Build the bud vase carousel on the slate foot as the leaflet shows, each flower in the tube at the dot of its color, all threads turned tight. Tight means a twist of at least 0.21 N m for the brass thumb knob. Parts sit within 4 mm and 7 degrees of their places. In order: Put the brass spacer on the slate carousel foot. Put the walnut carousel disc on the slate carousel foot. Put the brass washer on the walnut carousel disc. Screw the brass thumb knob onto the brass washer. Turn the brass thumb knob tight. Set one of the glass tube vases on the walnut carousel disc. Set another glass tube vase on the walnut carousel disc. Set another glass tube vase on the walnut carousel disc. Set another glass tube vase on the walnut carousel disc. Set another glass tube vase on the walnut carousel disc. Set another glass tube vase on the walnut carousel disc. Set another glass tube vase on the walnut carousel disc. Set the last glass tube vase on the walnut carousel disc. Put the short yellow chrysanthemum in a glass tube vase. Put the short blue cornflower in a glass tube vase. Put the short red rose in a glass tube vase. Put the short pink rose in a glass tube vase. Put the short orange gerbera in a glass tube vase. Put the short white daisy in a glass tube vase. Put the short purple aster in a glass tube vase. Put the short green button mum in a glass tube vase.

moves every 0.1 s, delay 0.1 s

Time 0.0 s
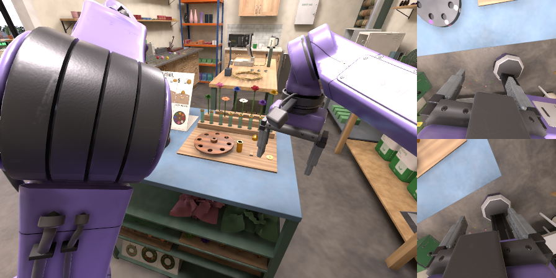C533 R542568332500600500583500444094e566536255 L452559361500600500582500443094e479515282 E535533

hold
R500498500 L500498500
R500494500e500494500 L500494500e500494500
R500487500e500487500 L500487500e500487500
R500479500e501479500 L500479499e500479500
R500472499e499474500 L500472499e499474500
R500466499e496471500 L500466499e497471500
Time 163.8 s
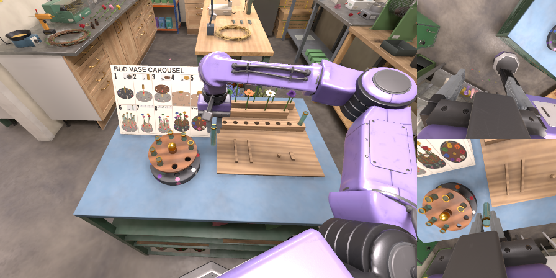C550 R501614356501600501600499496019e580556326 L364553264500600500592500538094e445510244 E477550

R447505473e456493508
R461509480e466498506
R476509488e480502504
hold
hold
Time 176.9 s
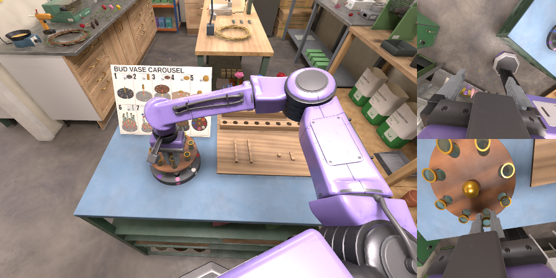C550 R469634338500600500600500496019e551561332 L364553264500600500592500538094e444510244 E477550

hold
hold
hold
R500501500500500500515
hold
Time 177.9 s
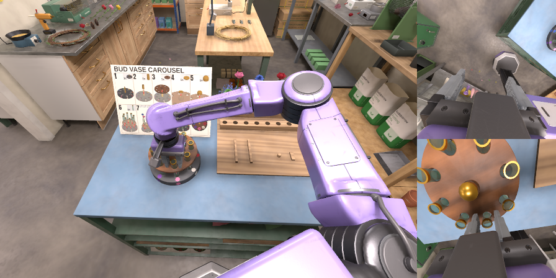C550 R469637338500600500600500496034e551562332 L364553264500600500592500538094e444510244 E477550

R517455507504499500500e520478495
R533453513507498500500e535477493
R550460520509498499500e550482491
R561470524510498499500e560490489
R568480527510498499500e565498486
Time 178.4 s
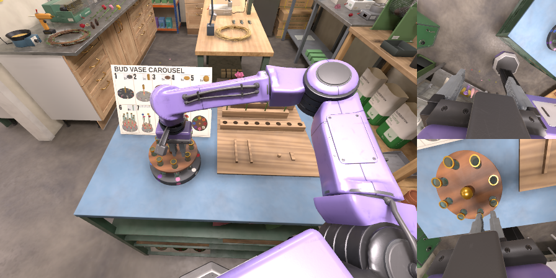C550 R478622342500600506600501498018e561555330 L364553264500600500592500538094e445510244 E477550

R571487528510498499500e568504482
R572492528510498499500e568510478
R572494529510498499500e567516474
R572495530510498499500e564519470
R572495531510498500500e558523467
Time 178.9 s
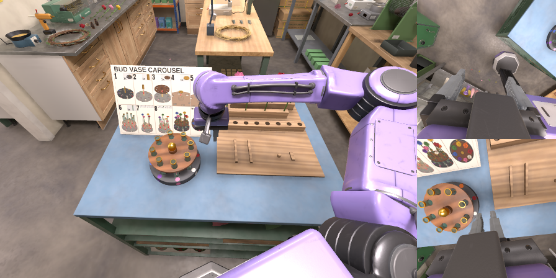C550 R504616352499598520600501501018e586556323 L364553264500600500592500538094e444510244 E477550

R571496534510497500500e553526465
R570496536510498499500
R569496538510498499500
R568496540510498499500
R566495542510498500500
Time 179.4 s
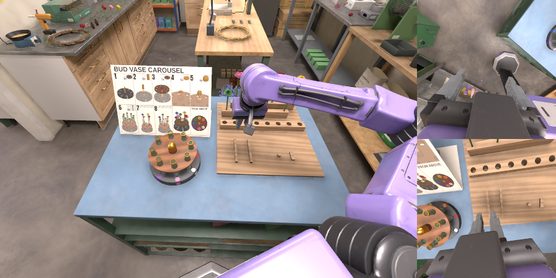C550 R531614366498595532600501504018e607566310 L364553264500600500592500538094e444510244 E477550

R565495545510498500500
R563495547511498500500
R562495549511498500500
R560495550511498500500
R559495552510498500500
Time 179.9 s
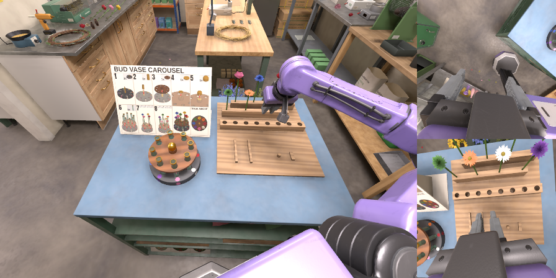C550 R556612383496589545600501507018e616573299 L364553264500600500592500538094e444510244 E477550

R558495553510498500500
R557495553511498501500
R557495554511498501500
R557495554511498501500
R557496554511498500500
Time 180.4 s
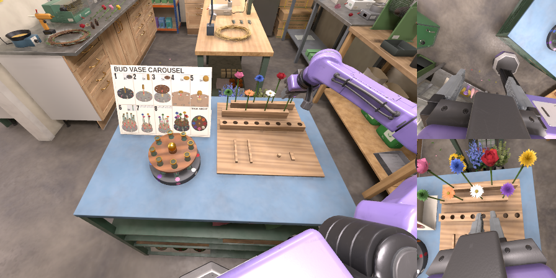C550 R579611404494583556599501510018e617574297 L364553264500600500592500538094e444510244 E477550

R556499553511499500500
R554509551511499500500
R549518547511499501500
R537526535509499500500
R523528522
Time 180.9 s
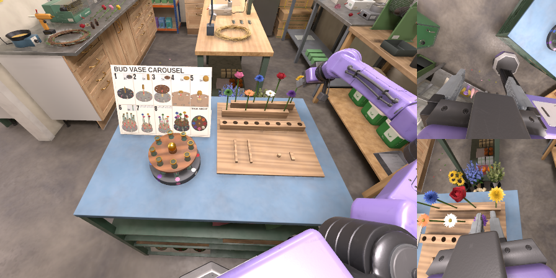C550 R600612424491575566599501513018e613571304 L364553264500600500592500538094e444510244 E477550

R511521511504500500500
R504513505
hold
hold
hold
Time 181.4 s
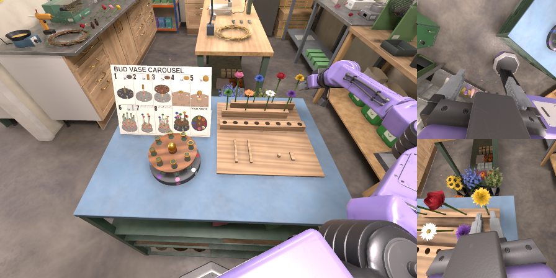C550 R606620430490571570599500514018e610572308 L364553264500600500592500538094e444510244 E477550

hold
hold
R499500500
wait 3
R498510509e492504510
R496519518e482507520
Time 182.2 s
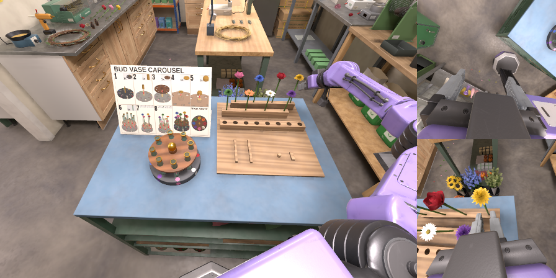C550 R606620430490571570599500514018e610572308 L364553264500600500592500538094e444510244 E477550

R495525524
R495524524
R497517517
hold
hold
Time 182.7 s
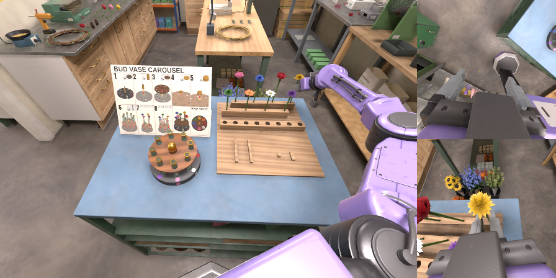C550 R604628437490571570599500514018e602575316 L364553264500600500592500538094e445510243 E477550

R500500500501500500488
hold
hold
hold
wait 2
R500489500
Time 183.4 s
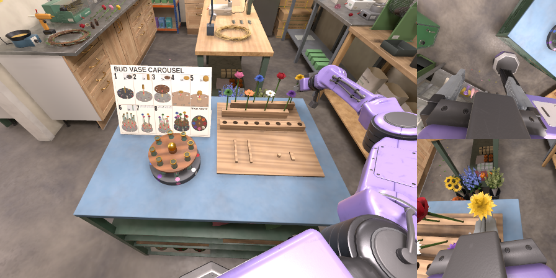C550 R604629438490571570599500514005e601576317 L364553264500600500592500538094e444510244 E477550

R500478500
R500469500
R500464499
R500458499500501500500
R500451500
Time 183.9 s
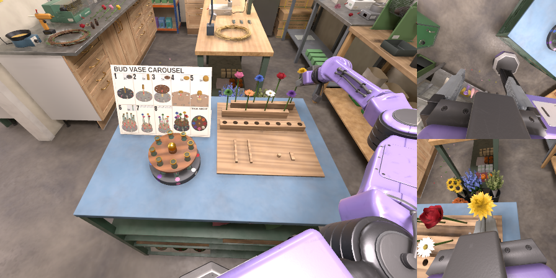C550 R604620438490571570599500514005e602573316 L364553264500600500592500538094e444510244 E477550

R500442500499502500500
R500434500499502500500
R498428499500503500500
R495427497500504499500e492477503
R485431493500504499500e496480498
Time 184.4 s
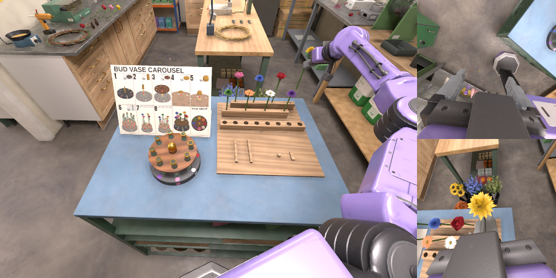C550 R604596438492571570599500511005e601565316 L364553264500600500592500538094e444510244 E477550

R473437488500505500500
R459452481500505500500
R448468476499506500500
R440485472499506499500
R435497471499505500500
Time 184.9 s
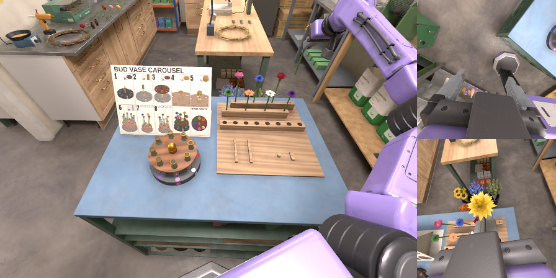C550 R591575432497571570600500504005e602559314 L364553264500600500592500538094e444510244 E477550

R434505470499505500500
R433509470499505500500
R432510469499505500500e498496500
R432509469499504500500e493495505
R433509469499504500500
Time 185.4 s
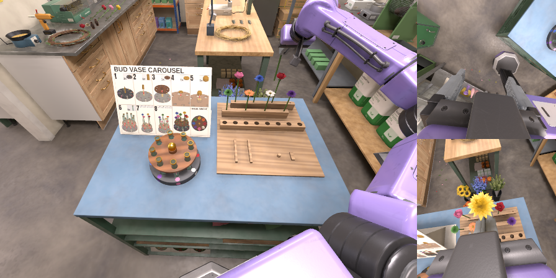C550 R565577420503572570600499497005e604557311 L364553264500600500592500538094e444510244 E477550

R433509469499504500500
R433509469499505500500
R433509469499505500500
R434509470499505500500e470480514
R434509470499505500500e466480514
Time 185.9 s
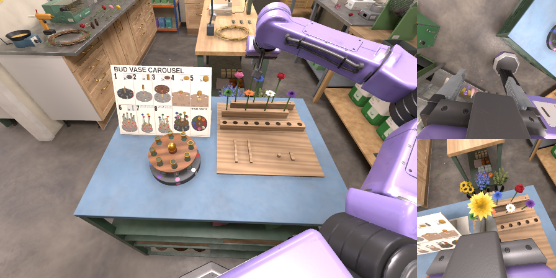C550 R539580408508572569600499490005e598552314 L364553264500600500592500538094e444510244 E477550

R434509470499505500500e461480515
R433509469499505500500e456479514
R433509469500505500500e452478512
R433509469500505500500e448479510
R434508469500505500500e444481508
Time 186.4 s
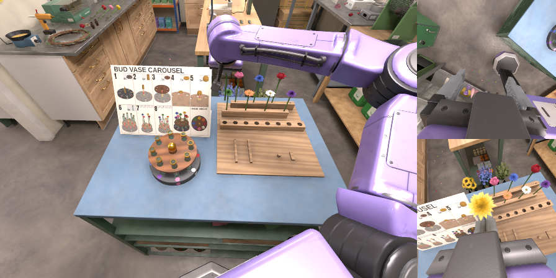C550 R513583397512572568599499483005e582543320 L364553264500600500592500538094e444510244 E477550

R434508469499505500500e441483506
R433508469499504500500e438486503
R433509469499504500500e436489500
R433510469500504500500e434493497
R434511469500505500500e433498494
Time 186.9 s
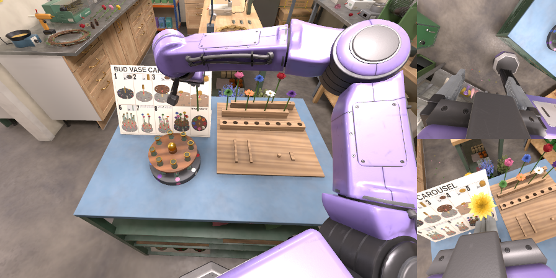C550 R487587385517573566597498477005e559536322 L364553264500600500592500538094e445510244 E477550

R436517470500505500500e434504492
R441524472499504500500e438509492
R455528479500503500500e452512494
R471528486500502501500e468512497
R486521493
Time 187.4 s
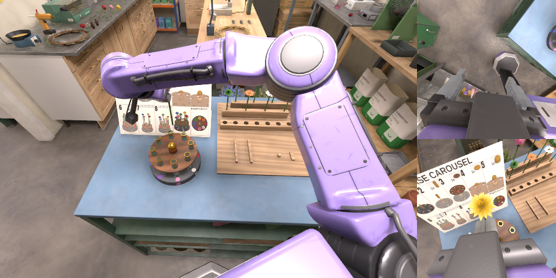C550 R464595375522573565596497471005e534538320 L364553264500600500592500538094e445510244 E477550

R495513497
R499506499500500500500
hold
hold
hold
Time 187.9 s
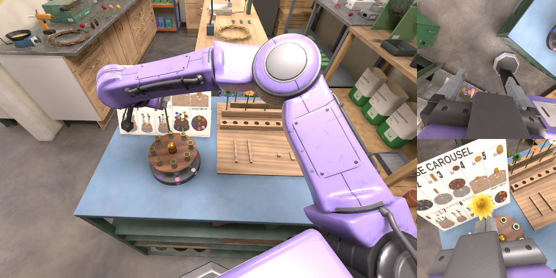C550 R462599373522573565595498470005e529540319 L364553264500600500592500538094e444510244 E477550

hold
hold
R501507499501500500500
R501515498502500500500
R501524497504500499500
R500529497505500499500e493510503
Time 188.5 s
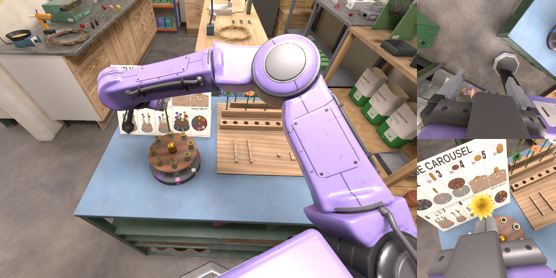C550 R462601373522573565595498470005e529540319 L364553264500600500592500538094e444510244 E477550

R500531498506500498500
R500532499506500499500
R500532499
R501531499
R500528500498500500500e496516506
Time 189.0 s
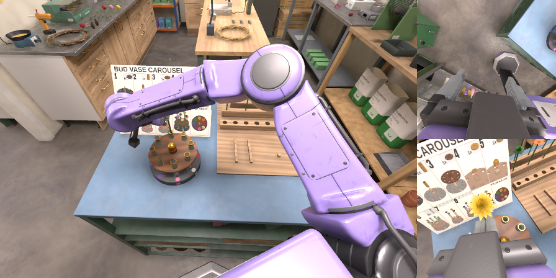C550 R462613372523567570595499470005e526544320 L364553264500600500592500538094e445510244 E477550

R500525502496500501500
R500521503494500501500
R501518503494500501500
R501516502
R500514501
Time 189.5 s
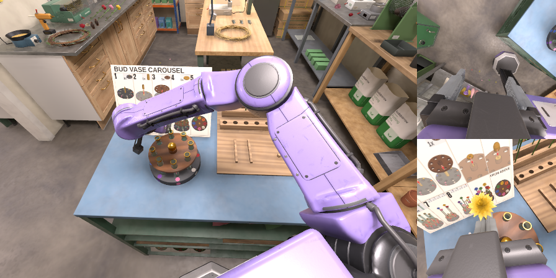C550 R462622373523571567595498470005e525550322 L364553264500600500592500538094e445510244 E477550

R500510500
hold
hold
hold
R500502500499500500513
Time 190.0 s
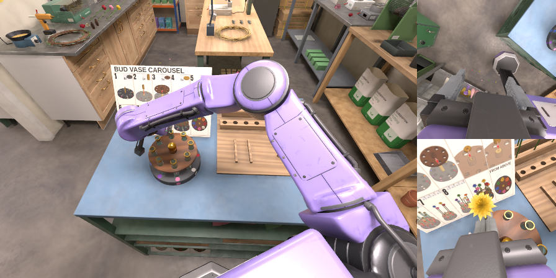C550 R462626373523572566595498470005e524551323 L364553264500600500592500538094e444510244 E477550

hold
hold
hold
R498497492
R493492478
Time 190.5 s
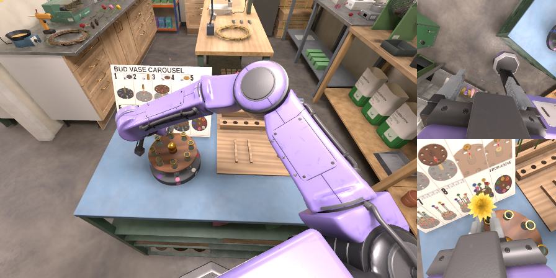C550 R462626373523572565595497470018e524551323 L364553264500600500592500538094e445510244 E477550

R493486464e496484491
R497480454e500477489
R514480462501501500500e513473493
R537484481e531474500
R557490502e548478507
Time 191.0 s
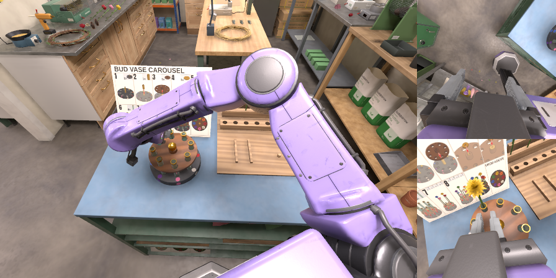C550 R462620360522572566595498470018e525545320 L364553264500600500592500538094e445510244 E477550

R568494517500502500500e559484510
R572497525e564489510
R572498529500502500500e566495509
R570497532500502500500e566499506
R567497535e564504503
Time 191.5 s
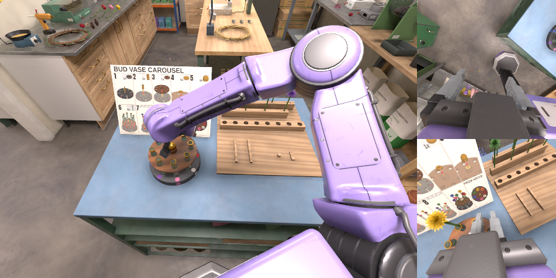C550 R487618367523572566595499469018e546539323 L364553264500600500592500538094e444510244 E477550

R565497539500502500500e562509501
R564497543e558512498
R561497546501502500500e553515497
R559497549e547517496
R556497551501502500500e541518496
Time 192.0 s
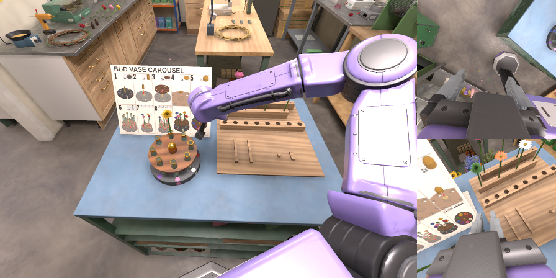C550 R512617383524572565594499466018e570542323 L364553264500600500592500538094e444510244 E477550

R554497554e534518496
R552497556e526517497
R551497558501501500500e519516499
R549496559e512515501
R548496560501502500500e506515503
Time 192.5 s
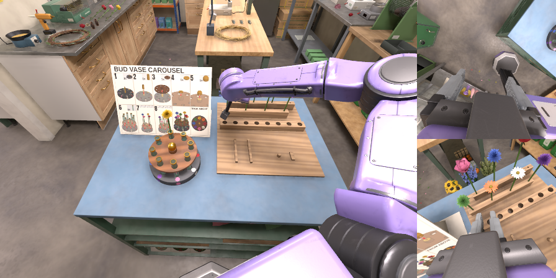C550 R533616405525572565594499465018e583549322 L364553264500600500592500538094e444510244 E477550

R547498560
R546501559
R539507551502501500500
R529514538
R517516524
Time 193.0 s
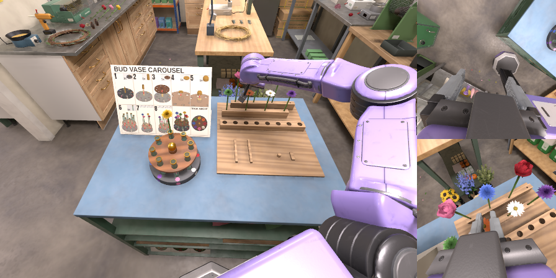C550 R551617427527571565593499463018e583555325 L364553264500600500592500538094e444510244 E477550

R508512512
hold
R500502502
hold
hold
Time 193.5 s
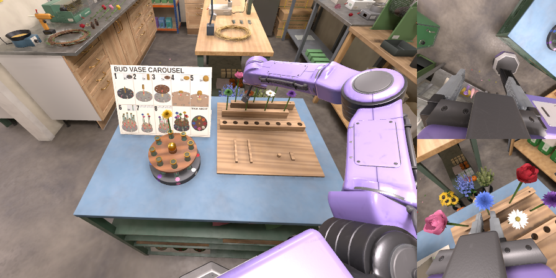C550 R554620432527571566593500463018e581558326 L364553264500600500592500538094e444510244 E477550

hold
hold
R503509508
R507518517
R509524522
R509524522
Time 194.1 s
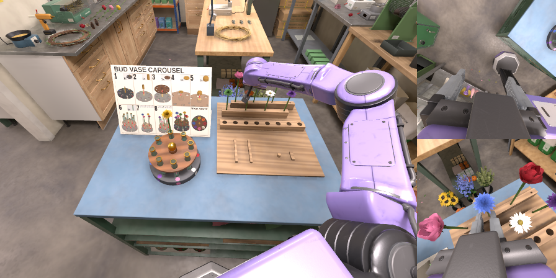C550 R555623435527571565593500462018e579559328 L364553264500600500592500538094e444510244 E477550

R506517515
R503509508
hold
R500500500500500501489
hold
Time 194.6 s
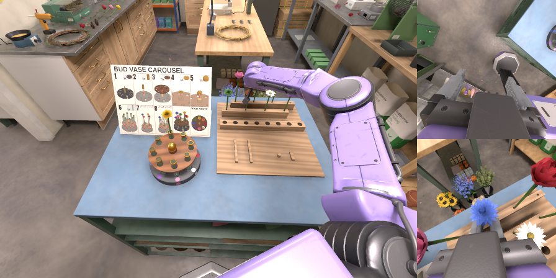C550 R557629439527571565593500463018e574564330 L364553264500600500592500538094e444510244 E477550

R500500500
R500500500500500500500
hold
hold
R500489500e504499499
R500477501
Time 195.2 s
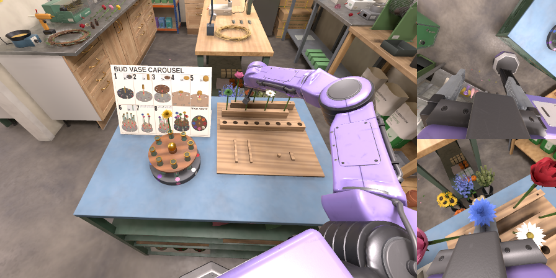C550 R557629439526571565593500462006e574564330 L364553264500600500592500538094e444510244 E477550

R500467501
R500462500
R499454499500499500500
R499446499500498500500
R497437498500496500500e508480492
